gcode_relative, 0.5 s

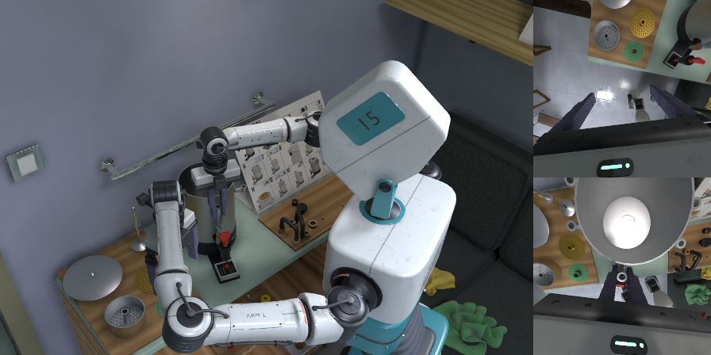R 555 -52 216, -1 0 -100, -61 -79 1, 20. L 478 240 291, 0 0 -100, 0 -100 0, 128. Base. Camera -160 923 1384, 37 -66 -65, -86 -51 1

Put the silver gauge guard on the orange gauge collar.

T1 G91 G1 X-0.1 Y-0.1 Z-25.6 A0.0 B0.0 C0.0 S30.7
